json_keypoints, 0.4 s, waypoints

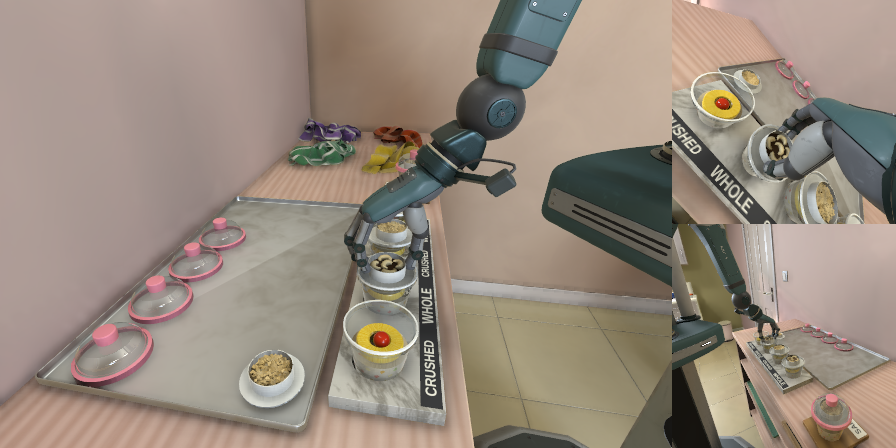R 171 405 91, 0 0 -100, 30 95 0, 47, tips 15 16 124, 21 78 126, 4 78 125. Base. Camera -215 596 375, 85 -25 -46, -30 -95 -2
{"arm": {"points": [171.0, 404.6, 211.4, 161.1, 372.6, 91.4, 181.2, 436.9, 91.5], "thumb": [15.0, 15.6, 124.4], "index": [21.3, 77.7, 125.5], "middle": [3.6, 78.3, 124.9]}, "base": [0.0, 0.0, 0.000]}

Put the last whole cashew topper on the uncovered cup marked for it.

{"arm": {"points": [170.9, 404.2, 211.1, 159.9, 368.6, 91.0, 182.4, 440.3, 91.2], "thumb": [15.0, 11.0, 124.4], "index": [21.5, 82.5, 125.4], "middle": [3.8, 83.0, 125.2]}}
